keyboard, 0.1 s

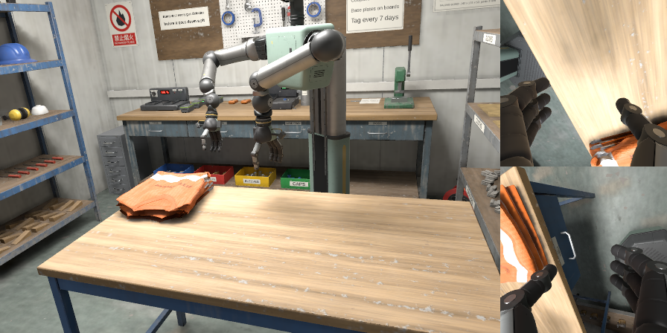R -239 527 1821, -12 93 -36, 44 37 81, 73, tips 0 -46 145, 23 45 146, 0 44 147, -23 45 147. L 25 485 1425, 0 100 0, -70 -1 -71, 90, tips 0 54 145, 23 -53 147, 0 -54 147, -23 -53 147. Base. Camera 1449, -3 33 94, 100 8 0

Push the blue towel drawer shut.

R> z19 thumb 0 -4 0 index 0 3 0 middle 0 4 0 ring 0 3 0 L> z9
